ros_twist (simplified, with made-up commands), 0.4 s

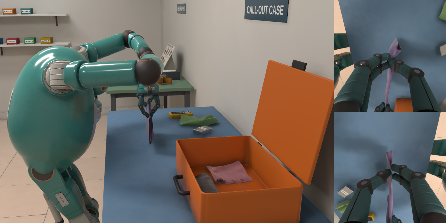R 368 -74 972, 0 -1 -100, -100 0 0, 0, tips 0 -6 146, 12 9 148, -12 10 147. L 372 119 973, 0 0 -100, 100 1 0, 0, tips 0 5 145, 12 -8 147, -12 -7 146. Base. Camera 233 -1626 1419, 13 95 -27, 99 -14 -1

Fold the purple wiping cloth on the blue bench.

right_twist: {linear: {x: 0.000, y: 0.000, z: 0.000}, angular: {x: 0.00, y: 0.00, z: 0.00}}
right_gripper: {position: 0.000}
right_thumb: {thumb_x: 0.000, thumb_y: 0.000, thumb_z: 0.000}
right_index: {index_x: 0.000, index_y: 0.000, index_z: 0.000}
right_middle: {middle_x: 0.000, middle_y: 0.000, middle_z: 0.000}
left_twist: {linear: {x: 0.000, y: 0.000, z: 0.000}, angular: {x: 0.00, y: 0.00, z: 0.00}}
left_gripper: {position: 0.000}
left_thumb: {thumb_x: 0.000, thumb_y: 0.000, thumb_z: 0.000}
left_index: {index_x: 0.000, index_y: 0.000, index_z: 0.000}
left_middle: {middle_x: 0.000, middle_y: 0.000, middle_z: 0.000}
cmd_vel: {linear: {x: 0.001, y: -0.124}, angular: {z: 0.000}}
